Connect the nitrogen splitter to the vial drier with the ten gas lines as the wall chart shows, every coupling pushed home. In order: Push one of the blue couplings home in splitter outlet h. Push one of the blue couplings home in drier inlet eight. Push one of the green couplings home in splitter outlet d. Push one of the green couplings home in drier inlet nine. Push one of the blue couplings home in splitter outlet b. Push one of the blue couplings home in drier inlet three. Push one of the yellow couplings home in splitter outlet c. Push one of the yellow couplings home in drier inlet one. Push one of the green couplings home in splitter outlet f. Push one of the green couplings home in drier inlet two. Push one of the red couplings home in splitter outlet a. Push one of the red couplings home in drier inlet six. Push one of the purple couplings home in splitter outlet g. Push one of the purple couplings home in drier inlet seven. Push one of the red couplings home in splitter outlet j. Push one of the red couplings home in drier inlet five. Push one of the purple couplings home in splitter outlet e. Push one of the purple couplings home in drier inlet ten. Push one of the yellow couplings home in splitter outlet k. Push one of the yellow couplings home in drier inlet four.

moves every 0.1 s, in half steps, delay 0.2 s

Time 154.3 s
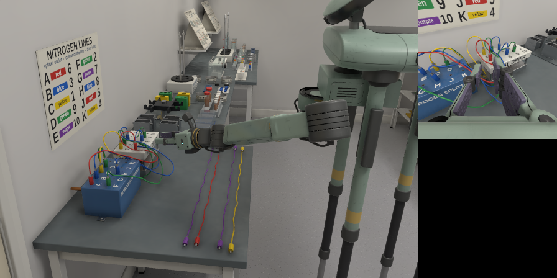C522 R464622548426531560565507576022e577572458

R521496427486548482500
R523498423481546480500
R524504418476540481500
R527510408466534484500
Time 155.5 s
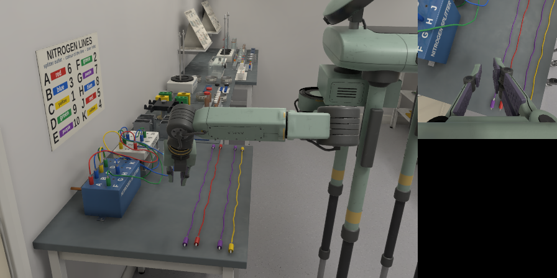C522 R481629491492590542599505510022e576573458

R520542417455516493500e500504498
R515556440461516495500
R508562463468516498500
R502560484476512501500
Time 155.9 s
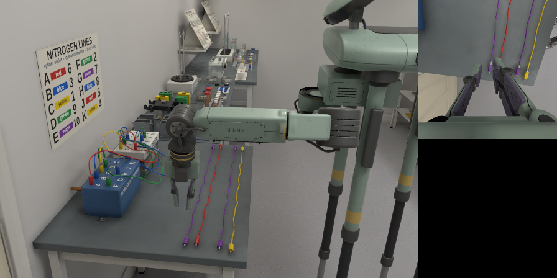C522 R485637472499599511600501496022e576574457

R499552494484508502500
R500532500490504501500
R500510500496502500500
R500500500
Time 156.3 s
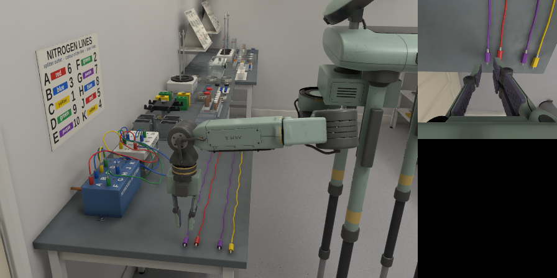C522 R486649469499600496599500488022e575575457

hold
R500504504
R500528520
R502552536500502500500
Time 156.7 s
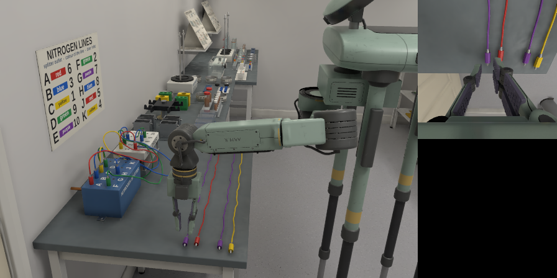C522 R486649469499600495599500487022e575575457

R501556528
R501546510
R500528500
R500514500
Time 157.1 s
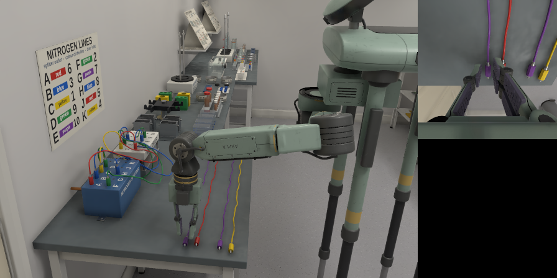C522 R486659474499600495599500487022e573579456

R500504500
R500504500500502500478
hold
R500504500500500500500
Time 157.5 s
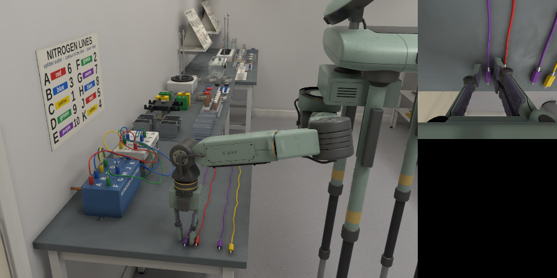C522 R487662474499600495599500487022e572580456

hold
hold
hold
R498504500
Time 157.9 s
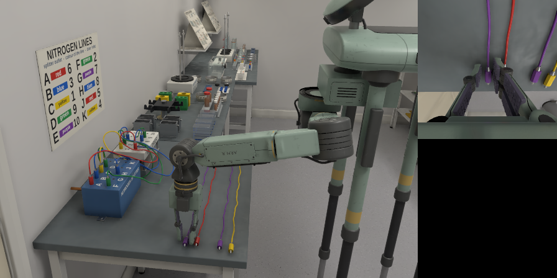C522 R487662474500600495599500486020e572580456

hold
hold
hold
hold
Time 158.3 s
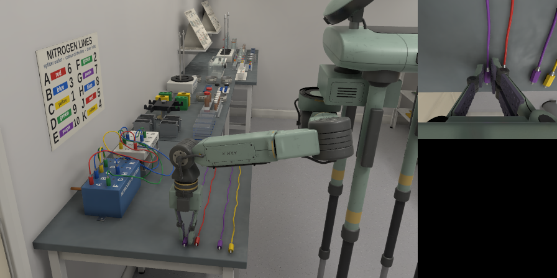C522 R487662474500600495599500486012e572580456

hold
hold
hold
R496484500502496502500
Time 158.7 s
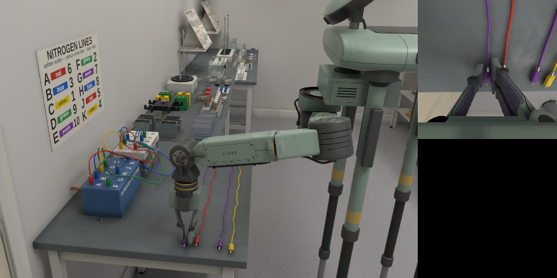C522 R487662474500600495599500486012e572580456

R494464501506492501500
R494438501512486501500
R492424503518478500500
R485418510526472501500
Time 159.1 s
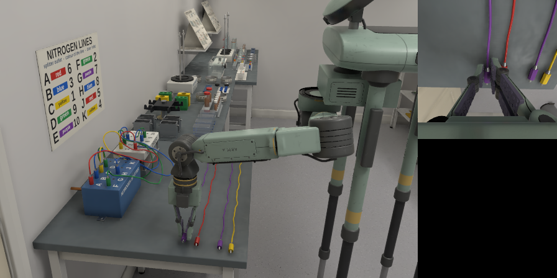C522 R486655474499600499600501492012e573578456

R476422519535470504500
R469432530541474507500
R462444539544480511500
R455454548546484513500
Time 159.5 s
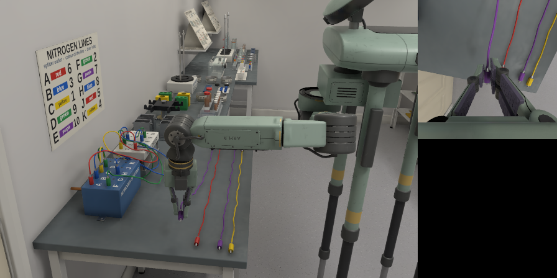C522 R481638478495597523599503513012e575578456

R452458554550486516500
R454460554550486516500
R454458552548486516500
R450456554551486518500
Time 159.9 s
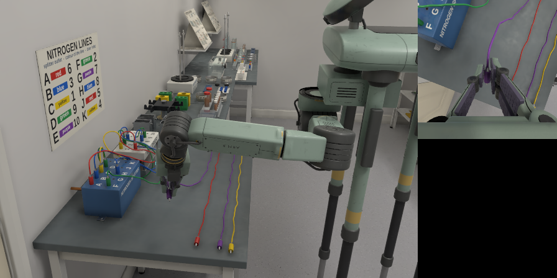C522 R472629489481583553597506525012e573588454

R450458554551486518500e494562497
R452458552551486518500
R454456550548486516500
R452454550549484518500
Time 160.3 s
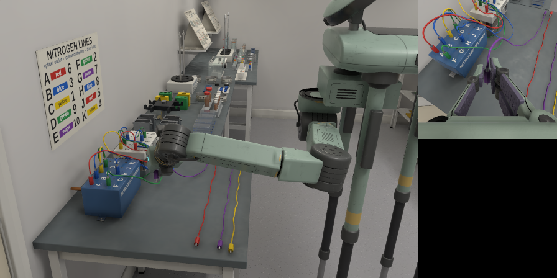C522 R462620500467556576593505537012e571601453

R452460550547482519500
R449468544540476517500
R446478537532468516500
R445490525522460515500
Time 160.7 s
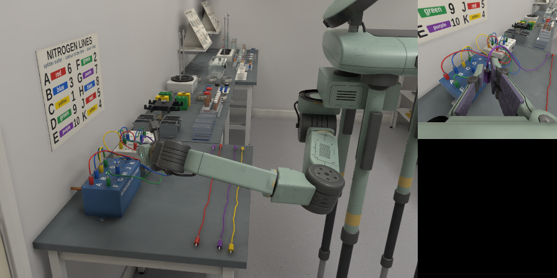C522 R451611510451525584586502550012e569616454

R444500517514454512500
R443504515509450511500
R443508515507446509500
R451516512507446507500
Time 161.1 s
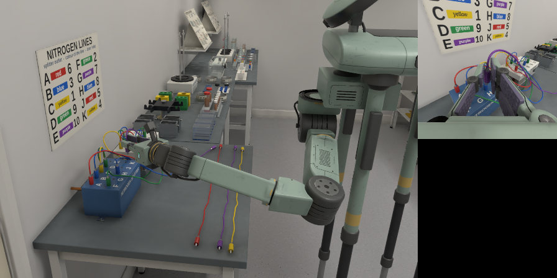C522 R439610515426509566567501575012e571619454

R463526510505448505500
R478540503502450504500e449322524
R489552495498452500500e436368536
R497562490498458496500
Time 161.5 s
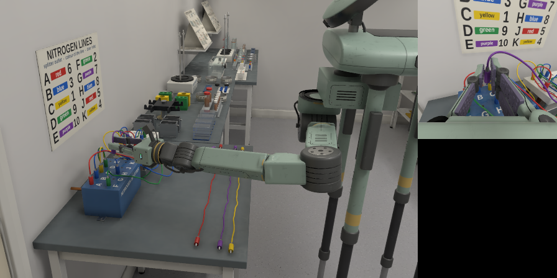C522 R431614518406503535535499594012e566590456

R499564492497470494500
R500554498498484496500
R500540500
R500524500
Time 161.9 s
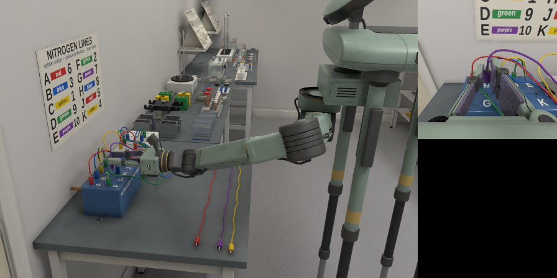C522 R430627516401505513513500599012e556583460

hold
hold
hold
R502506500
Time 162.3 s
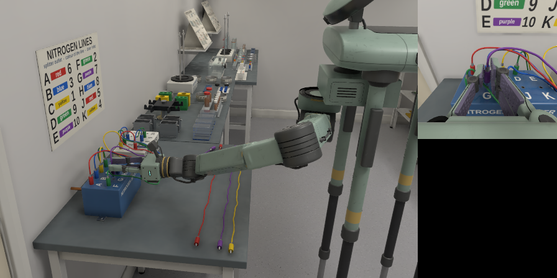C522 R430630516401505512512500599012e555585460

R502512500
R500518500
R500520500
R500524500
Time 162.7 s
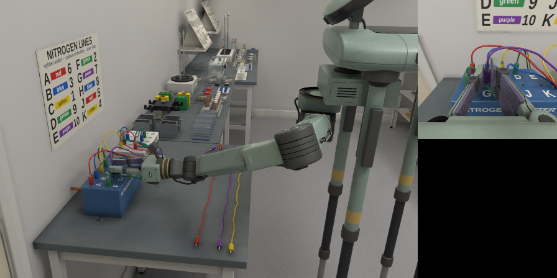C522 R430632516401505513513500599012e555587460

R500534500
R500544500
R498554500
R500548500
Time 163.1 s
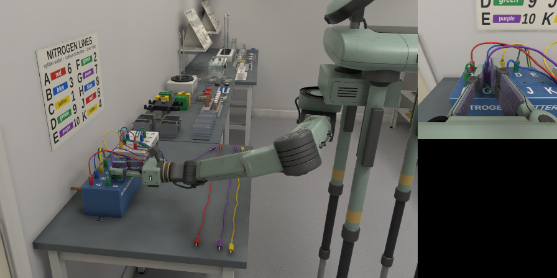C522 R430634516401502512512501599012e554592459

R498544500501500490500
R500526500
R500508500e495460509
R500500500e499460506
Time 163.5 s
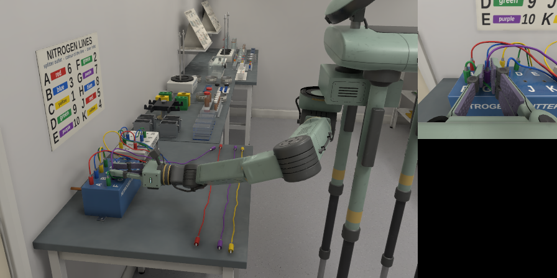C522 R430634516401501512512500599012e554594459

R500496500
hold
hold
R502496500500500500510
